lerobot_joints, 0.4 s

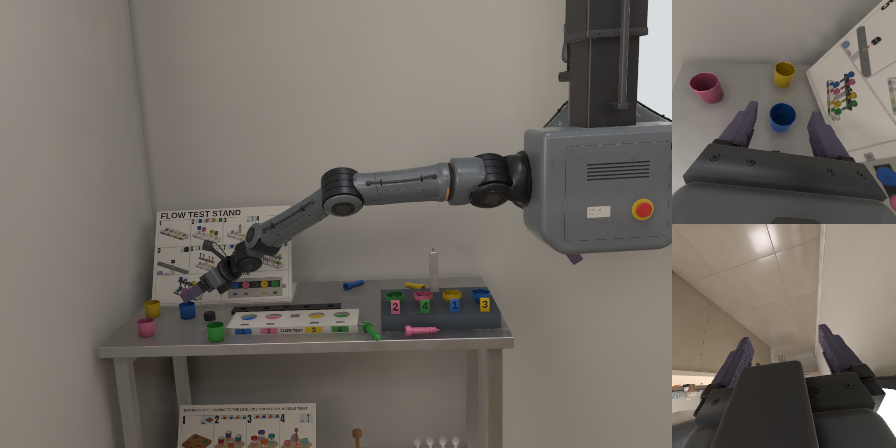R joints 127 -20 -108 117 -72 46 135, 214 -22 146, -11 -57 -81, 98 -18 0, 94. L joints 42 93 -86 53 -11 -14 -46, 285 1008 75, 29 80 -53, 94 -34 0, 71. Torso joints 398. Camera -1440 618 606, 98 -1 -20, -2 -100 -5
{"right_j1.pos": 127.1, "right_j2.pos": -20.3, "right_j3.pos": -108.1, "right_j4.pos": 116.6, "right_j5.pos": -72.4, "right_j6.pos": 46.3, "right_j7.pos": 134.5, "right_grip.pos": 100, "left_j1.pos": 42.3, "left_j2.pos": 92.9, "left_j3.pos": -86.0, "left_j4.pos": 52.9, "left_j5.pos": -11.0, "left_j6.pos": -14.2, "left_j7.pos": -45.8, "left_grip.pos": 76, "t1.pos": 398.2}

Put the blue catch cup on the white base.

{"right_j1.pos": 127.1, "right_j2.pos": -20.3, "right_j3.pos": -108.1, "right_j4.pos": 116.6, "right_j5.pos": -72.4, "right_j6.pos": 46.3, "right_j7.pos": 134.6, "right_grip.pos": 100, "left_j1.pos": 40.4, "left_j2.pos": 84.5, "left_j3.pos": -87.1, "left_j4.pos": 39.0, "left_j5.pos": -8.5, "left_j6.pos": -8.3, "left_j7.pos": -45.4, "left_grip.pos": 76, "t1.pos": 398.2}
